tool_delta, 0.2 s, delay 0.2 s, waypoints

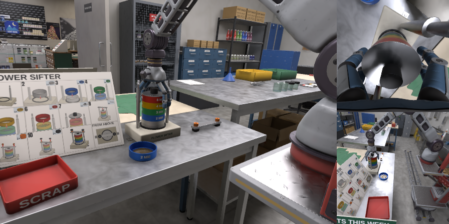R -51 232 892, 0 100 0, -89 0 45, 108, tips 19 -63 147, 18 62 147, -18 62 147, -18 -62 146. Base. Camera 382, 2 29 96, 100 -6 0

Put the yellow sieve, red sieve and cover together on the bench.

R500500499500500500497t500504500i500498499m500496500r500504500 B500499500
